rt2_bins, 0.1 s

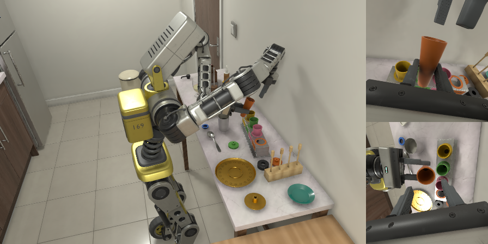R 477 -38 246, -32 12 -94, 95 2 -32, 60. L 447 -15 159, 90 -28 -33, -29 -96 3, 33. Base. Camera -114 -1050 923, 19 79 -58, 95 -29 -8

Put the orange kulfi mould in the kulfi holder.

0 128 128 128 128 128 128 116 128 126 127 129 127 125 186 128 128 128
